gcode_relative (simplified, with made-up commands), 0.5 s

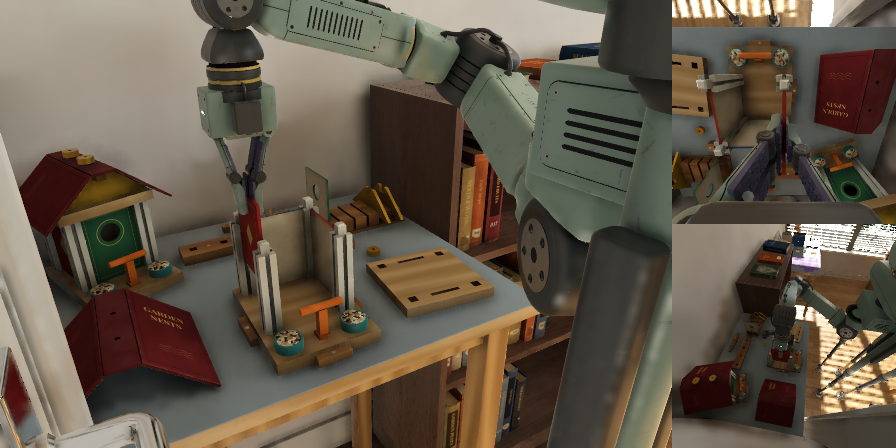R 579 216 191, 2 1 -100, 1 100 1, 3. Base. Camera -29 385 432, 82 -40 -41, -46 -89 -4

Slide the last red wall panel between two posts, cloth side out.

G91 G1 X0.0 Y0.7 Z-56.5 A0.0 B0.0 C0.0 S0.0
